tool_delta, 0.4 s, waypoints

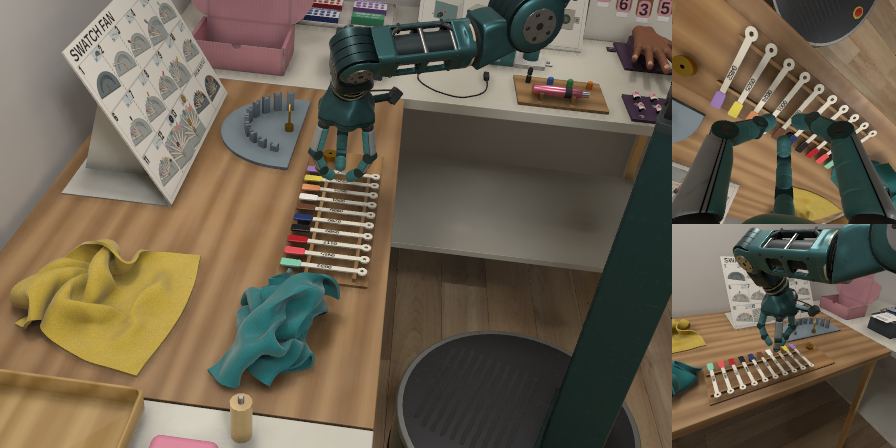R 52 681 1066, -2 100 -3, 0 -3 -100, 22, tips 0 -20 153, 17 10 152, -17 10 152. Base. Camera 766, 4 60 80, 100 -7 0

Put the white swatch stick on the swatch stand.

R519493499500500505501t500500499i500500500m500500500 B520500527
